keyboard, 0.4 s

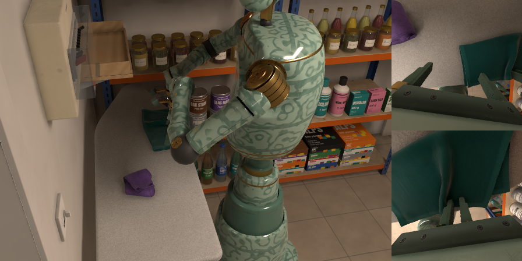R -91 989 1461, -4 100 -2, -21 1 98, 14. L -91 916 1257, -23 97 0, 10 2 99, 110. Base. Camera 1893, 0 58 81, 100 -1 0

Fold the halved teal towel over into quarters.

R> a8 w23
